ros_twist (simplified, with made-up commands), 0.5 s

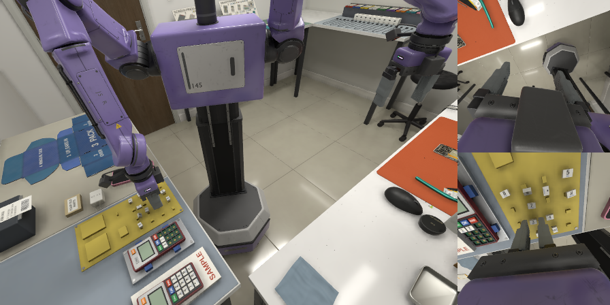R 405 -224 35, 0 0 -100, -92 -40 0, 21. L 349 471 257, 0 0 -100, 0 -100 0, 94. Base. Camera 807 -6 559, -74 3 -67, 11 99 -7

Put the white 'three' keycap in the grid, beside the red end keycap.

right_twist: {linear: {x: 0.001, y: 0.001, z: -0.021}, angular: {x: 0.00, y: 0.00, z: 0.00}}
right_gripper: {position: 0.021}
left_twist: {linear: {x: 0.000, y: 0.000, z: 0.000}, angular: {x: 0.00, y: 0.00, z: 0.00}}
left_gripper: {position: 0.094}
cmd_vel: {linear: {x: 0.000, y: 0.000}, angular: {z: 0.000}}
